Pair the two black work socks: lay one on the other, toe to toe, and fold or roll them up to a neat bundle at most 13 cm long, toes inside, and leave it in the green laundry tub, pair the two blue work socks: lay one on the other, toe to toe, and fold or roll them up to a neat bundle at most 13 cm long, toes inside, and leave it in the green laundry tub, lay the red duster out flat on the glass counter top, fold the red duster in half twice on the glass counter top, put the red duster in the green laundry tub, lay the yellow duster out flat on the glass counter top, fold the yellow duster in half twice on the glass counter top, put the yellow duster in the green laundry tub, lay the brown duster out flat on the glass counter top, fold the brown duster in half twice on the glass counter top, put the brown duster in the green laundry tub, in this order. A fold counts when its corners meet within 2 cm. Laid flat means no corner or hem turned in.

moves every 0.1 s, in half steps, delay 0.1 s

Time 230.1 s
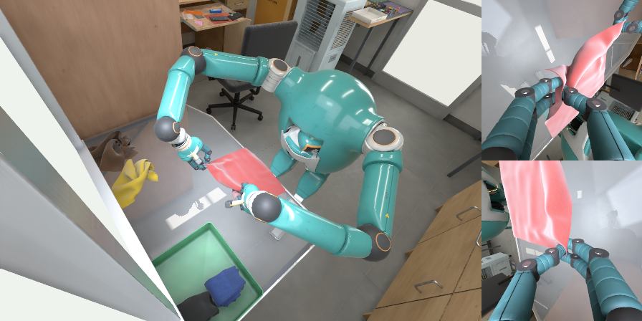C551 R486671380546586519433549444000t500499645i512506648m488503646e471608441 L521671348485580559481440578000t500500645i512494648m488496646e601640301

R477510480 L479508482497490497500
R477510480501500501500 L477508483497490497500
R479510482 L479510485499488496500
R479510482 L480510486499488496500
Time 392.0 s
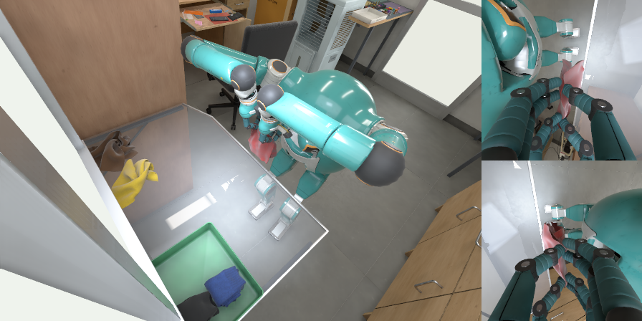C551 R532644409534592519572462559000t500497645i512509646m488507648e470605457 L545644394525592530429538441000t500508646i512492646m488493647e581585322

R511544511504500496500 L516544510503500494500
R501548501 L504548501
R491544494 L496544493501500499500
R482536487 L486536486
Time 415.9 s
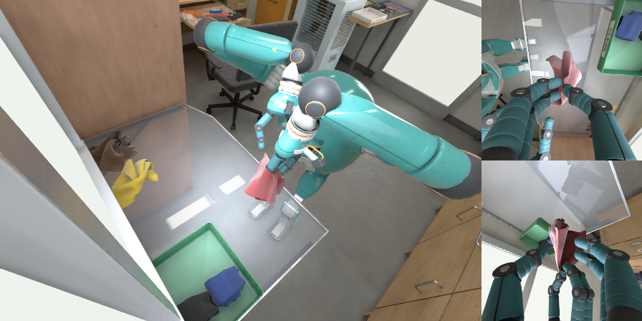C551 R536616358484584448599516496040t500471645i512528647m488528647e485579432 L537614338493599508423500436000t500508646i512492646m488493647e610575312

R487514490501486476500t500508498i500493498m500493498
R489514492500486477500t500502500i500498500m500498500
R490514493500486477500t500505499i500495499m500495499
R490514490501486479500t500498501i500502501m500502501
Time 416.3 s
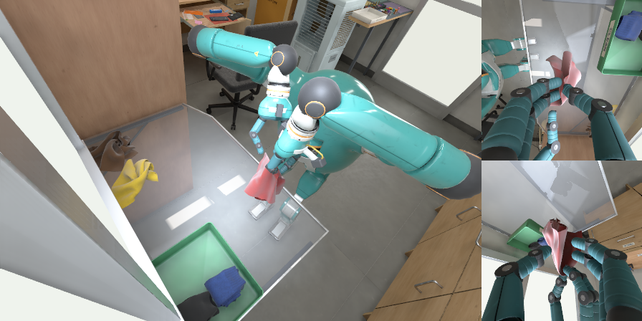C551 R534618356502585448600500505030t500476644i512523646m488523646e480587436 L537614338493599508423500436000t500508646i512492646m488493647e610575312

R494518489501492487500
R500520489e497508497
R506520489e500502494
R504518490i500501500 L500500500
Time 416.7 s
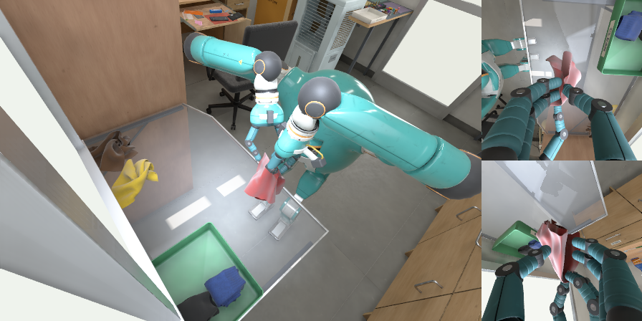C551 R533622354514585449599490511033t500475645i512524647m488524647e477593437 L537614338493599508423500436000t500508646i512492646m488493647e610575312

R501512493
hold
hold
R501500501
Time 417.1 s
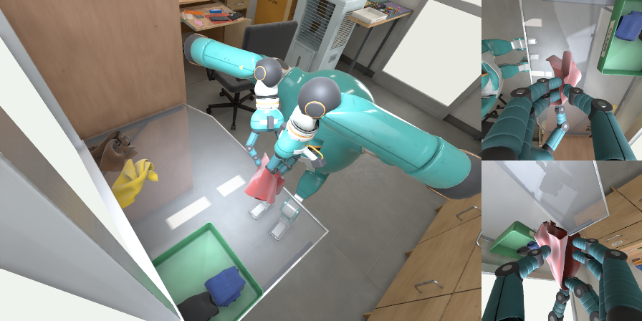C551 R533625353514585449599491511033t500474645i512525647m488525647e477593436 L537614338493599508423500436000t500508646i512492646m488493647e610575312

hold
hold
hold
hold
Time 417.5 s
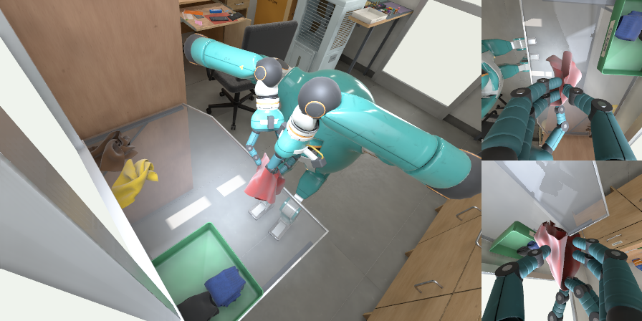C551 R534625353513585449599491511033t500474645i512525647m488525647e477593436 L537614338493599508423500436000t500508646i512492646m488493647e610575312

hold
Ri500499500m500499500
Rt500504500i500495500m500495500
hold
Rt500504500i500495500m500495500
Rt500504500i500495500m500495500
Rt500504500i500495500m500495500
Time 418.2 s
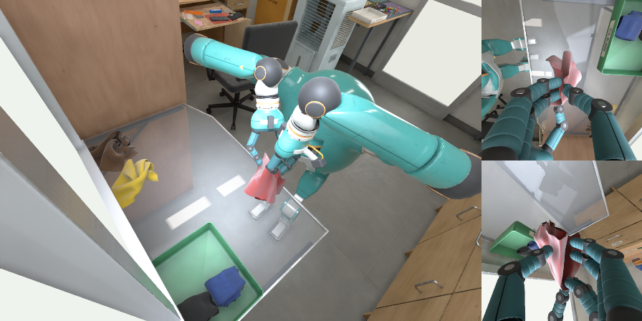C551 R534625353513585449599491510025t500478645i512520647m488520647e477593436 L537614338493599508423500436000t500508646i512492646m488493647e610575312

Rt500504500i500495500m500495500
Rt500504500i500495500m500495500
Rt500504500i500495500m500495500
Rt500504501i500495500m500495500
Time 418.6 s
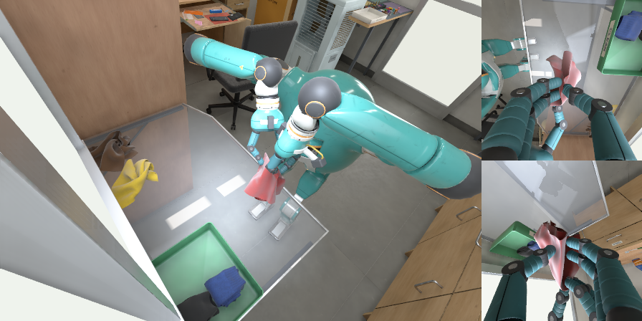C551 R534625353513585449599491510014t500483645i512514647m488514647e477593436 L537614338493599508423500436000t500508646i512492646m488493647e610575312

Rt500504501i500495500m500495500
Rt500505500i500495500m500495500
Rt500506500i500494500m500494500
Rt500506500i500494500m500494500
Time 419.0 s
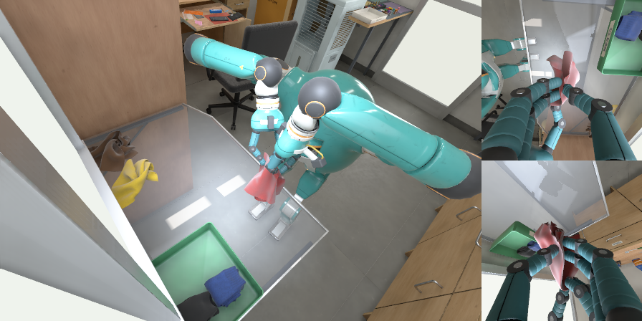C551 R534625353513585449599491510003t500488646i512509647m488508647e477593436 L537614338493599508423500436000t500508646i512492646m488493647e610575312

Rt500506500i500494500m500494500
Rt500504499i500497499m500497499
Rt500514494i500489495m500489495
Rt500523488i500482491m500482491
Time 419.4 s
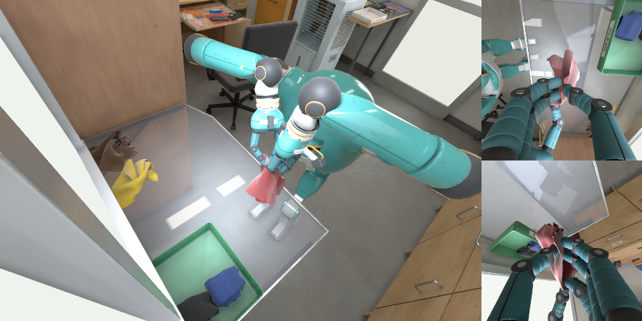C551 R534625353513585449599491511000t500489648i512507648m488506648e477593436 L537614338493599508423500436000t500508646i512492646m488493647e610575312

Rt500528484i500478488m500478488
hold
Ri500479489m500479489
hold
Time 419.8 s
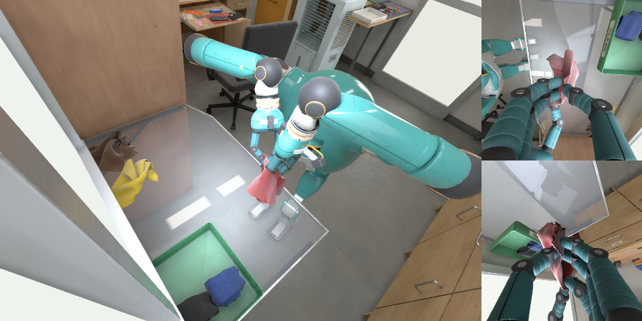C551 R534625353513585449599491511000t500491647i512505647m488505647e477593436 L537614338493599508423500436000t500508646i512492646m488493647e610575312

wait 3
Rt500523486i500482490m500482490
Rt500508494i500496496m500497496
Rt500488498i500515499m500515499
Rt500480499i500521499m500517499
Rt500478500i500523500m500523500
Rt500488501i500513501m500514501
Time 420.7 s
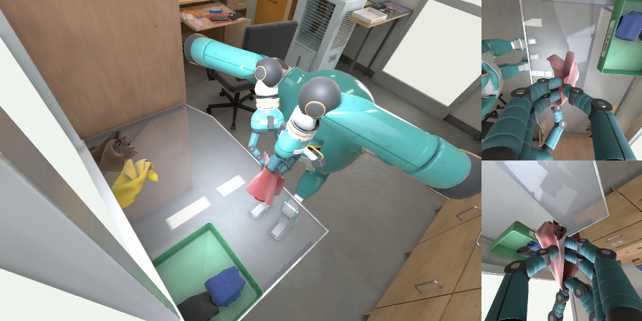C551 R534625353513585449599491511016t500482645i512516646m488515646e477593436 L537614338493599508423500436000t500508646i512492646m488493647e610575312

Rt500497501
Ri500501500
Rt500501500
Ri500499500
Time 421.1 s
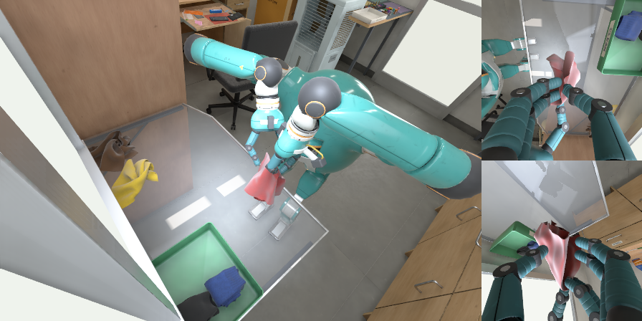C551 R534625353513585449599491511041t500471646i512529647m488528647e477593436 L537614338493599508423500436000t500508646i512492646m488493647e610575312

hold
hold
R499494504
R497480511
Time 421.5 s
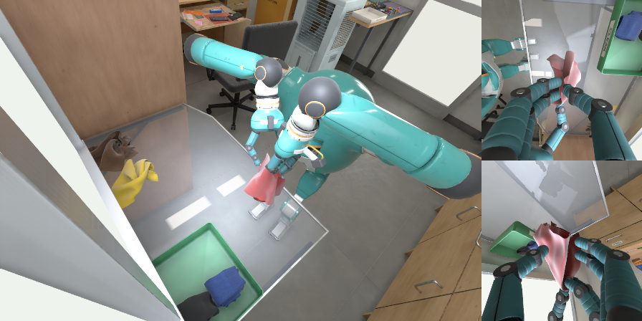C551 R534625353514585449599491510040t500471646i512528647m488528647e477593436 L537614338493599508423500436000t500508646i512492646m488493647e610575312

R494470517
R494468520
R494468520
R494466520
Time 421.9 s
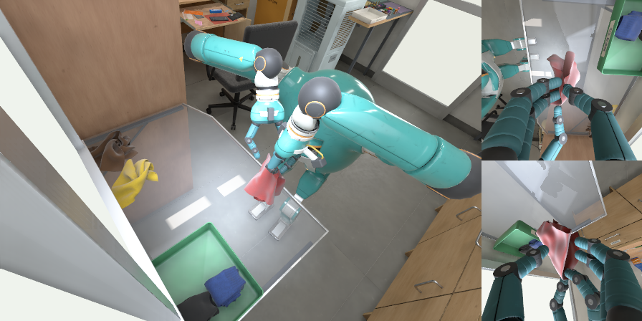C551 R533618357513585448599491511040t500471646i512528647m488528647e477591439 L537614338493599508423500436000t500508646i512492646m488493647e610575312

R496472516
hold
R499498501
hold
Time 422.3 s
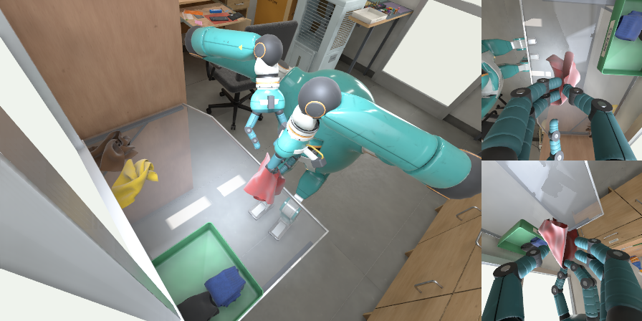C551 R532614359514585448599491511040t500471646i512528647m488528647e477589441 L537614338493599508423500436000t500508646i512492646m488493647e610575312

hold
hold
hold
hold
hold
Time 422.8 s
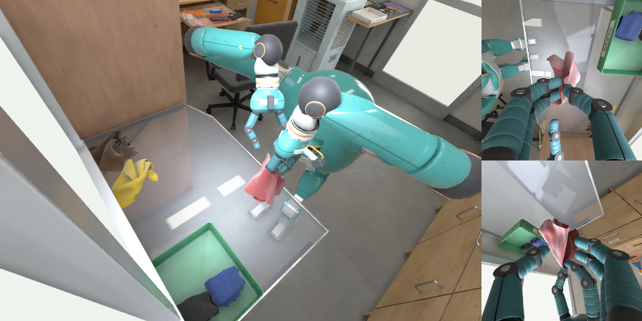C551 R532614359514585448599491511040t500471646i512528647m488528647e477589441 L537614338493599508423500436000t500508646i512492646m488493647e610575312

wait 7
R477498517510498499500
R452496534518498499500 L501502504
R441496543520498497500e492504537 L501512524501504496500
R442498544521498499500e494500534 L506524545501508493500
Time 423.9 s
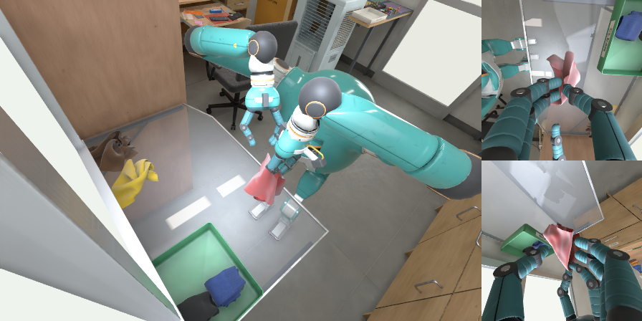C551 R527614363515588454599489511040t500471646i512528647m488528647e476590444 L537615338493599508423500436000t500508646i512492646m488493647e610575312

R442502541521498499500e494504528 L507530555501510493500
R441506537521500499500e493508527 L509530557503510492500
R438518534518508499500 L509530557503510492500
R435528531516516499500 L507530558503510492500
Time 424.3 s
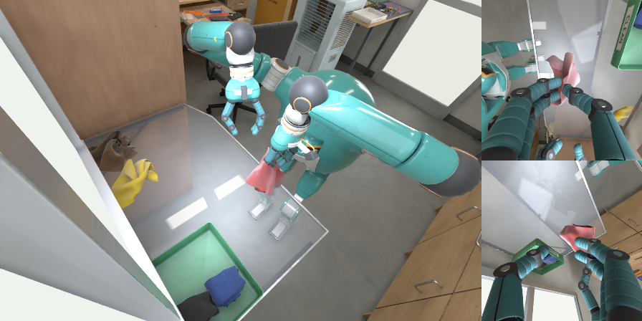C551 R513615373517594470599486509040t500471646i512528647m488528647e474592452 L539621350500600510419506442000t500508646i512492646m488493647e605575313

R434536527511522500500 L507526558501508493500
R431542524511524500500 L507524561501506493500
R431542524511522500500 L507522561501506493500e470492521
R431544524511522500500 L507524561503508492500
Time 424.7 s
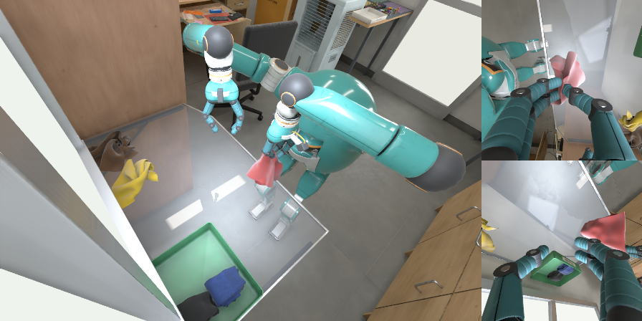C551 R498623379513596476598484492040t500471646i512528647m488528647e472596460 L540627363506599510416511446000t500508646i512492646m488493647e598575317

R438544523511522500500 L509522562503508492500
R443544520511522500500 L509524562501506493500
R455544517508518500500e499510521 L509522562503506494500
R468544516507514501500e499510518 L509522559504506493500
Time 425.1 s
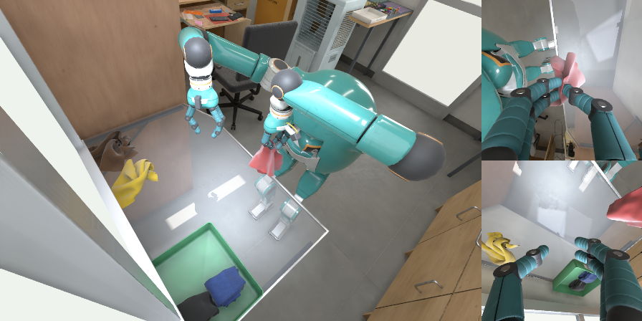C551 R486631383511598481596485477040t500471646i512528647m488528647e471599463 L542631375512599511414516451000t500508646i512492646m488493647e592575321

R477544511504512501500e499510516 L507522561503506492500
R486542509504510501500 L507524561501506493500
R492528506503506500500 L507522558503506494500
L509522554504506493500
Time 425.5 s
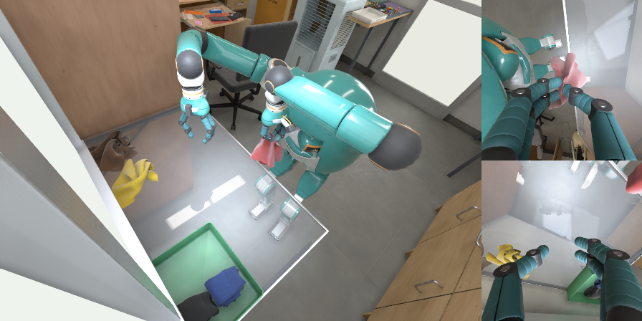C551 R480641386509598485594487468040t500471646i512528647m488528647e471601467 L544636388518598512413521455000t500508646i512492646m488493647e584575327

L507522544504504490500
L506524537503504489500
L506526528504504487500
L504530521504502487500
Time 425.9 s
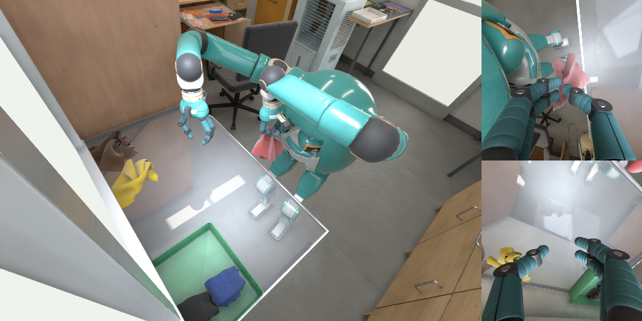C551 R480642386509598485593487467040t500471646i512528647m488528647e471602467 L545641398525596513413528459000t500508646i512492646m488493647e577578332

L503536511504502490500
L503542506504500493500
L500544497501500496500
L494542489501500496500
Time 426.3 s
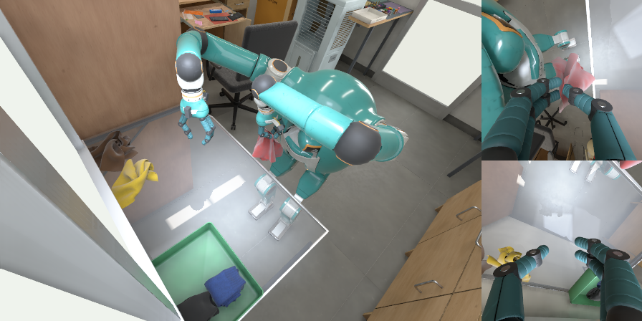C551 R480642386509598485593487467040t500471646i512528647m488528647e471602467 L546649402532593516415536461000t500508646i512492646m488493647e572583334

L489534477
L484524468e503514486
L483518460e507508484
L480514458
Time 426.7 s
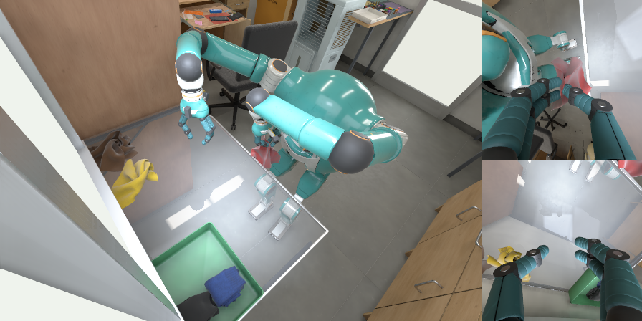C551 R480642386509598485593487467040t500471646i512528647m488528647e471602467 L544656397534593516416538461000t500508646i512492646m488493647e571588331

L479512456
L477512455501500499500
L477512455
L477512455
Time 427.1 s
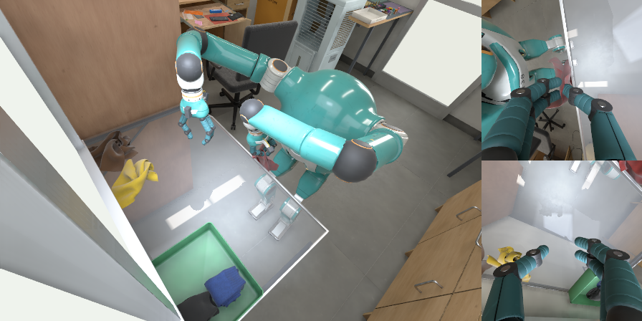C551 R480642386509598485593487467040t500471646i512528647m488528647e471602467 L540659388535592517416538461000t500508646i512492646m488493647e573591327

L480514455
L480514458499500499500
L479514459
L480514460
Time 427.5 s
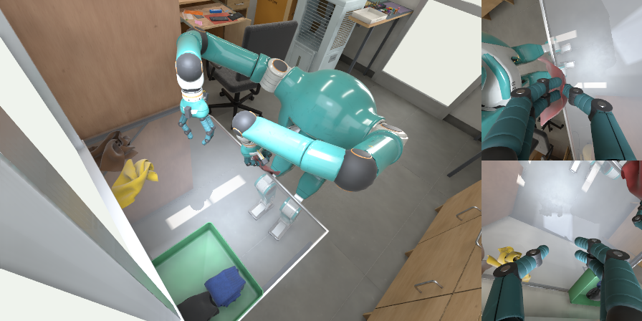C551 R480642386509598485593487467040t500471646i512528647m488528647e471602467 L535662378535592517417539461000t500508646i512492646m488493647e574595324

L481516459
L483516460
L481516462
L480516460
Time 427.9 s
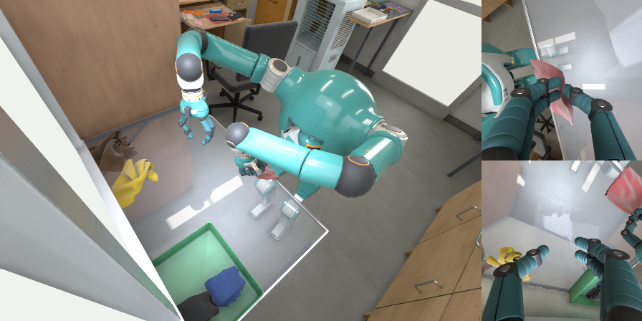C551 R480642386509598485593487467040t500471646i512528647m488528647e471602467 L531665369536592516417539461000t500508646i512492646m488493647e574598322

L481516462
L481516462
L481514462
L483514463
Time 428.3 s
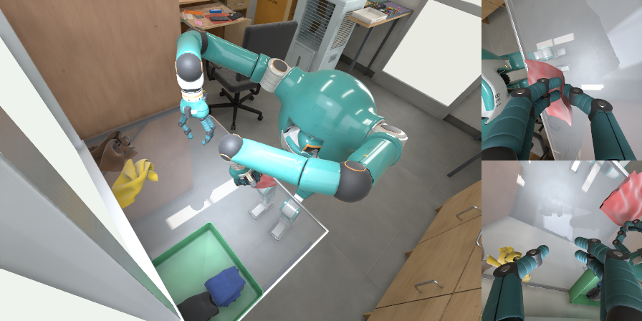C551 R480642386509598485593487467040t500471646i512528647m488528647e471602467 L527669361536592516417539461000t500508646i512492646m488493647e574601321

L484512468
L486510472
L486510475
L487510473
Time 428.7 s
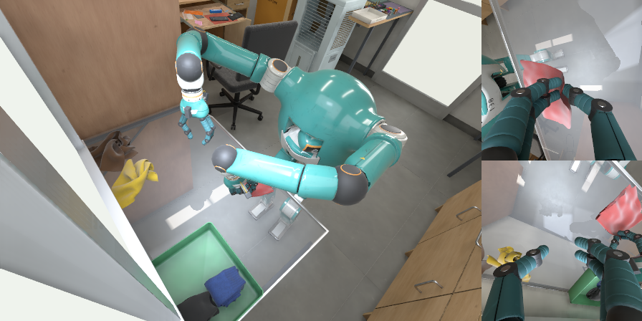C551 R480642386509598485593487467040t500471646i512528647m488528647e471602467 L524671353536592516417539461000t500508646i512492646m488493647e573604321

L489508475
L487506476
L487508476
L489508475
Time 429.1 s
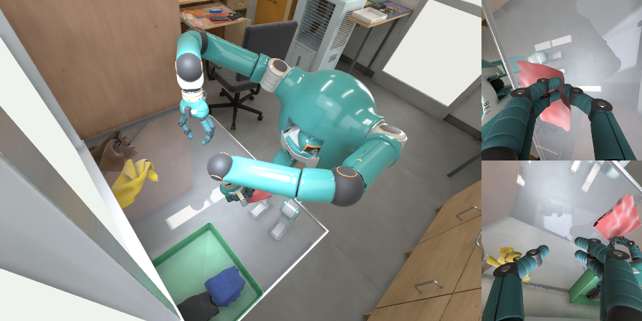C551 R480642386509598485593487467040t500471646i512528647m488528647e471602467 L521673347536592516417539461000t500508646i512492646m488493647e572607321

L487508473
L486508475
L487508476
L489508477
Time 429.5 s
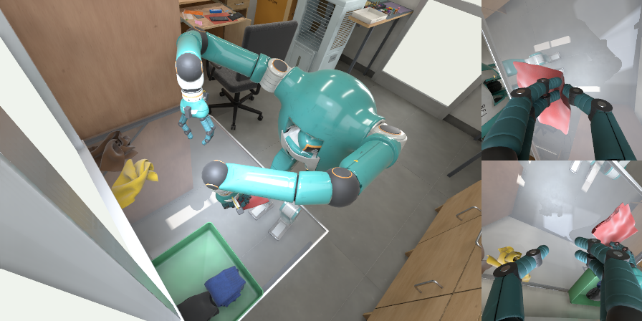C551 R480642386509598485593487467040t500471646i512528647m488528647e471602467 L518675342536592516417539461000t500508646i512492646m488493647e571609322

L493504484
hold
L500500500501500501500
hold
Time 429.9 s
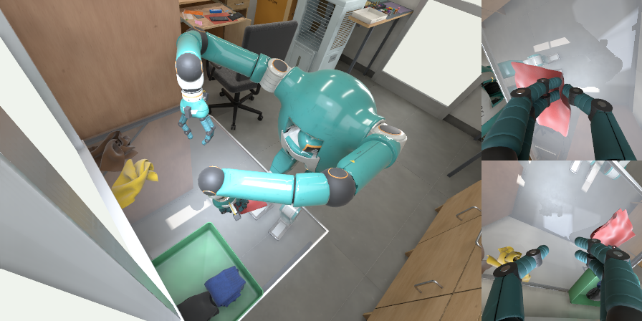C551 R480642386509598485593487467040t500471646i512528647m488528647e471602467 L517676339536592516417539461000t500508646i512492646m488493647e570610323

R504502499500502500500 L500500500500500500500
R530512493500510497500
R557524486499516493500 L500500500
R571528483496520490500
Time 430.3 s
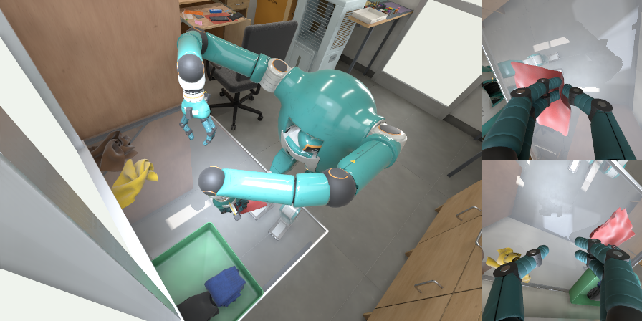C551 R483643386509598485592486464040t500471646i512528647m488528647e471602467 L517676339535592517417539461000t500508646i512492646m488493647e570610323

R572528481496520490500
R572528481496520490500
R571530483496520490500
R569530481496520490500e499502479
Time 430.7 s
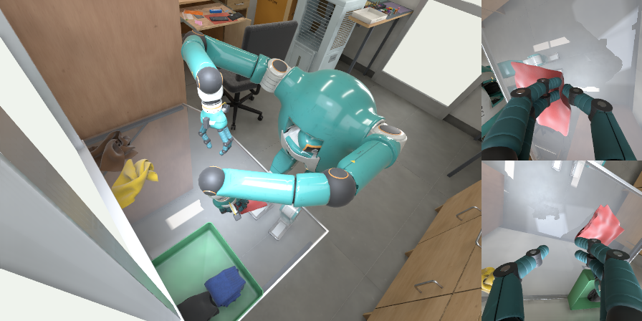C551 R498649381513597480585479451040t500471646i512528647m488528647e470604464 L517676339535592517417539461000t500508646i512492646m488493647e570610323

R568528480497520489500
R564528479497516492500
R559530480499512493500
R557528480499510493500
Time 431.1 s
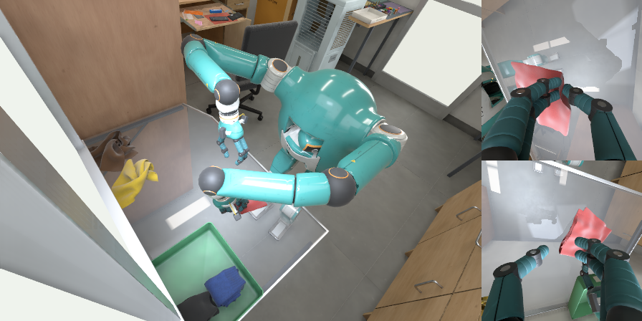C551 R513655377516596476575472440040t500471646i512528647m488528647e470605457 L517676339535592517417539461000t500508646i512492646m488493647e570610323

R555526479500510492500
R554526477500510492500
R552526476499510493500e504506456
R554528477499510493500 Le499496501
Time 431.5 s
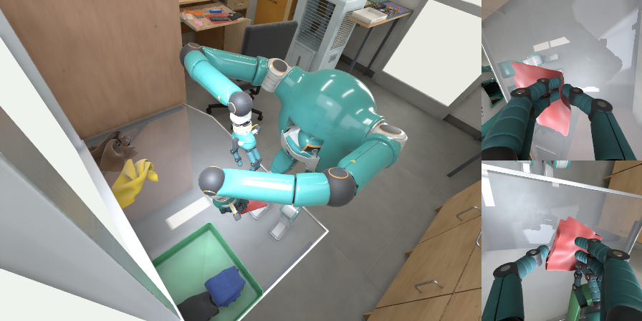C551 R525661372520595475569468435040t500471646i512528647m488528647e470608448 L517676339535592517417539461000t500508646i512492646m488493647e570610323

R554526477499510493500
R554526477499510493500
R548526480499510493500
R531516489
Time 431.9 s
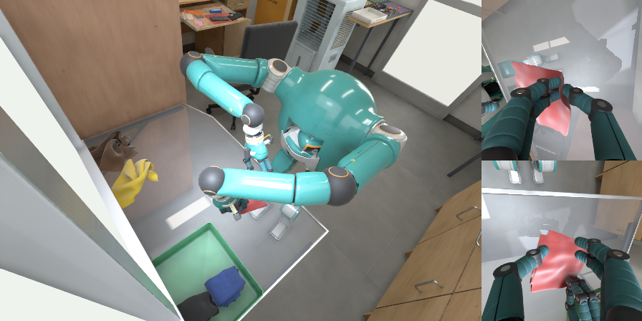C551 R536667367522593472562464430040t500471646i512528647m488528647e472610437 L517676339535592516417539461000t500508646i512492646m488493647e570609323

R511506497
hold
hold
R504518496
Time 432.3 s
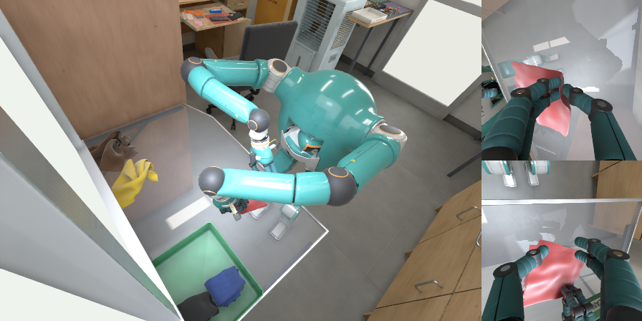C551 R541669366523593471560463429040t500471646i512528647m488528647e473612433 L517676339535592517417539461000t500508646i512492646m488493647e570609323

R508532491
R507526493
R503514497
R500508500
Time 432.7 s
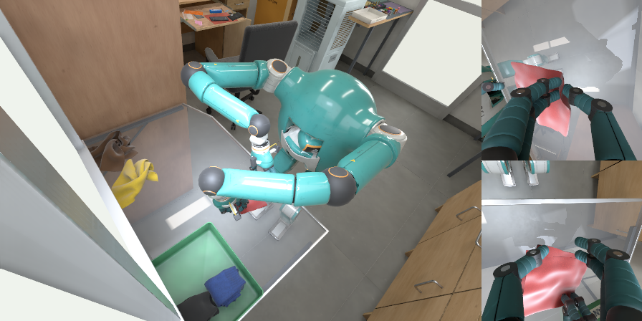C551 R542674364524593471560463429040t500471646i512528647m488528647e473615431 L517676339535592517417539461000t500508646i512492646m488493647e570609323

R500508500
hold
hold
Rt500498501
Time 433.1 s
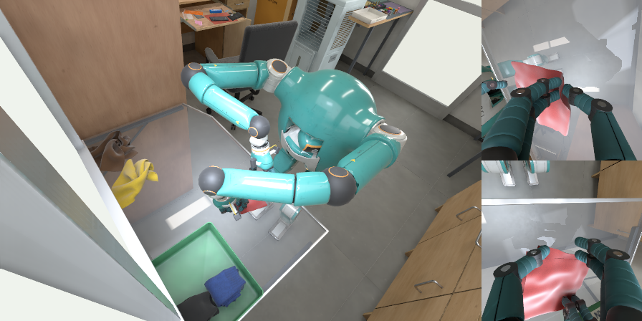C551 R542675364523593471560463429038t500473645i512528647m488528647e473616431 L517676339535592517417539461000t500508646i512492646m488493647e570609323

Rt500497501
R497504500
R493504501t500496501
R490502504
R487502504t500495501
R487502504
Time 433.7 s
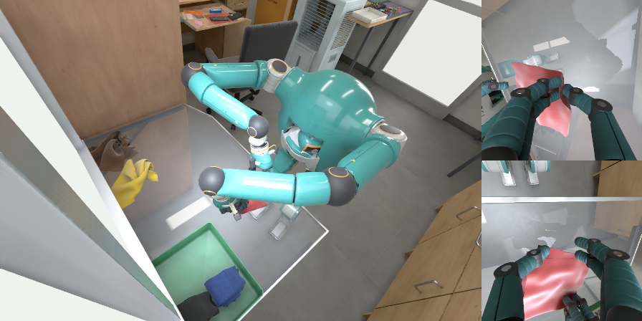C551 R540675365523593471560463429038t500473645i512528647m488528647e472616433 L517676339535592517417539461000t500508646i512492646m488493647e570609323

R487504504t500495501
R487504504
R486504506t500495501
R486504506
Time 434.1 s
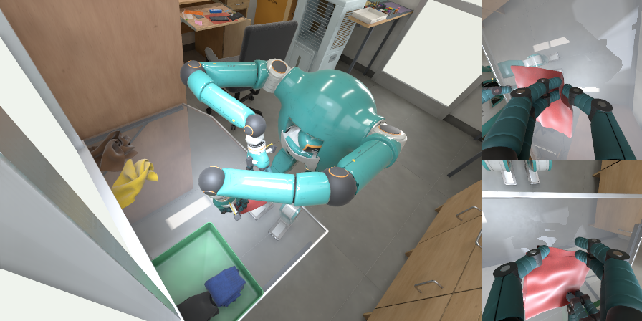C551 R538675366523593471560463429039t500472645i512528647m488528647e472616435 L517676339535592517417539461000t500508646i512492646m488493647e570609323

Rt500495501
R497502503
R497494500t500495501
R496484501t500495501
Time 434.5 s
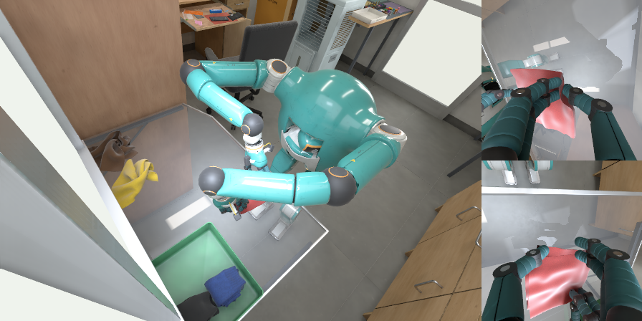C551 R537675366523593471560463429040t500471645i512528647m488528647e471615436 L517676339535592517417539461000t500508646i512492646m488493647e570609323

R494478500
R496478499t500502500
R499486499t500504500
R500494500t500504499
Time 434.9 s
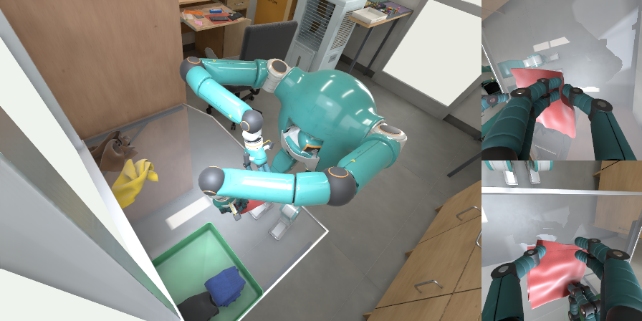C551 R536671366523593471560463429044t500467646i512528647m488528647e471614437 L517676339535592517417539461000t500508646i512492646m488493647e570609323

hold
hold
R490480516496492504500
R480460534490484507500 L501498501
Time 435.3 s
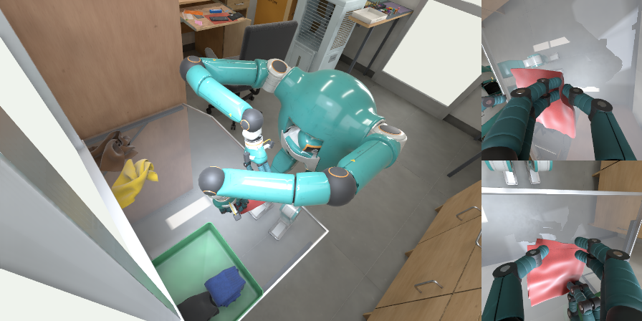C551 R536670366524593471560463429040t500471645i512528647m488528647e471613437 L517676339535592517417539461000t500508646i512492646m488493647e570609323

R476450541487480510500 L507482507499500504500
R478452542487480510500e495468565 L514464511499498510500
R482450535487480510500 L518456510499496513500
R485448530489480511500 L520454508497496511500
